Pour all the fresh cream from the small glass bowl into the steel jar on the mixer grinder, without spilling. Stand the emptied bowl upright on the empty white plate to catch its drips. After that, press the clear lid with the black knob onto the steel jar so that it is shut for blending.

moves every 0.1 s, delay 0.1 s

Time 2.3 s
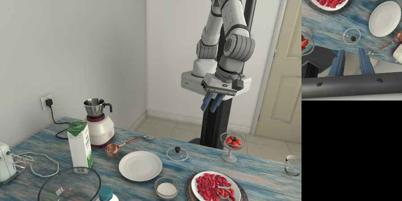C523 R552580412473595517405478476026e577480482

R493530488504482502500
R492530488504482503500
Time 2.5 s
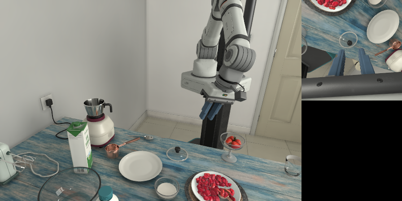C523 R550587409470594516410478463026e577484479

R491530489505482503500
R490530489505482503500
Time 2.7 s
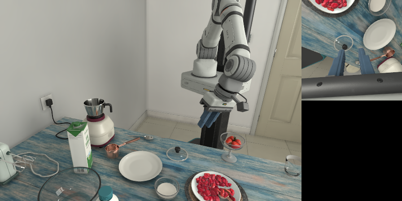C523 R548593407466593515416477450026e577489475

R489530488504482502500
R489529488504482502500
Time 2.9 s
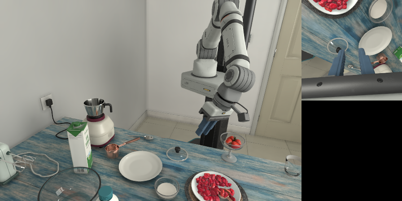C523 R546600404463592514424478439026e577494472

R487531487504483503500
R484534486504483503500
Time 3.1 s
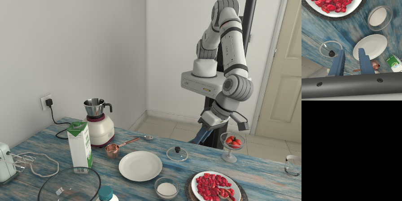C523 R543607401459591512433479429026e576500469

R479538484504484502500
R475539483503488502500
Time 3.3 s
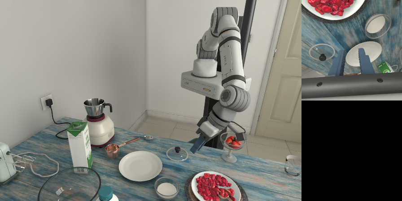C523 R540613399457590510440480422026e575503467

R475537483501492501500
R477531486
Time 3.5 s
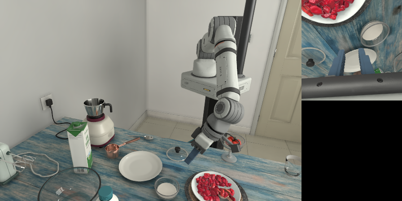C523 R533623394455589508448481417026e571516463

R482521490
R488513494
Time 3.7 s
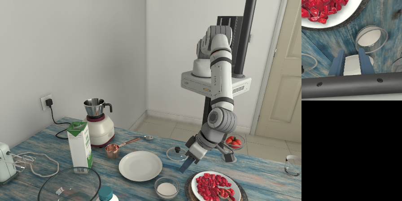C523 R529628391455589508449481416026e569523462

R494506497500500501500
R498502499
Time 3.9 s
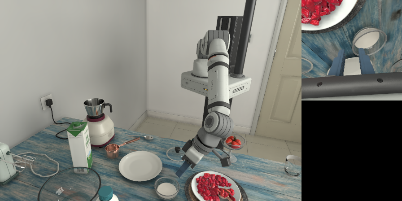C523 R528630391455589508449481416026e568525461

hold
hold
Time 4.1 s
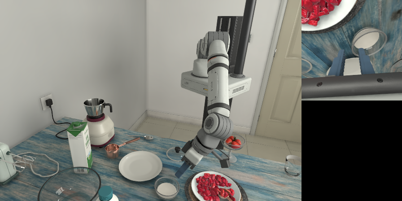C523 R528630391455589508449481416026e568526461

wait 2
R497502501
R494506502
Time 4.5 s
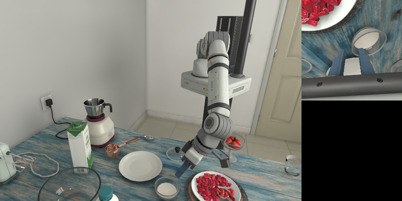C523 R527630391455589508449481416026e568526461

R491512502
R489517502
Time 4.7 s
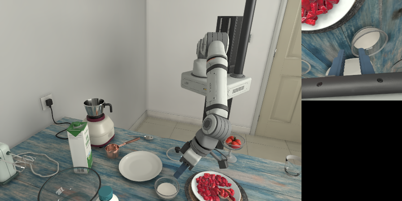C523 R525633391455589508449481416026e567528461

R489519502
R491517502
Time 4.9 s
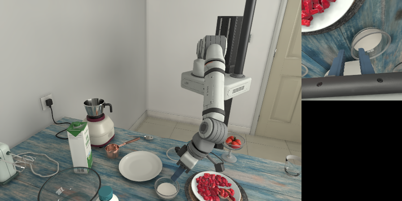C523 R524636391455589508449481416026e566529461

R494513502
R496508501
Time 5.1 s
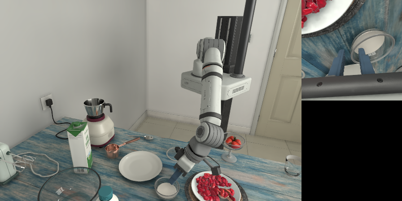C523 R522640392455589508449481416026e565534461

R498504500
hold
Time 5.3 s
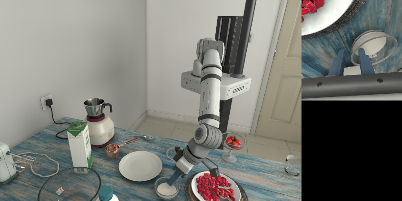C523 R521641392455589508449481416026e564535461

hold
R500499501500500500474
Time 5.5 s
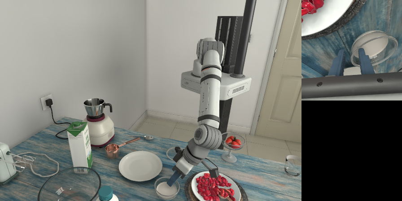C523 R521641392455589508449481416026e564535461

hold
R500500500
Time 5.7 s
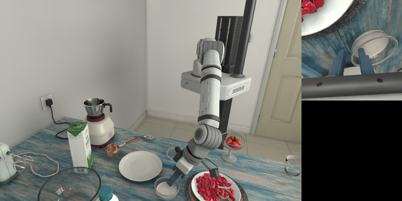C523 R521641392455589508449481416018e564535461

hold
hold
